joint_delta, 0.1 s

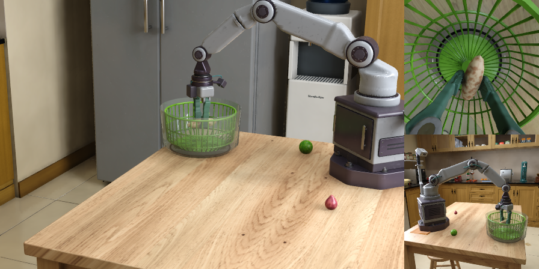R joints 47 66 65 0 48 -48, 362 -390 839, 0 -1 -100, -2 100 -1, 31. Camera 1159 1476 1433, -38 -88 -30, -92 39 1

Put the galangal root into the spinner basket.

R499542486500470500498
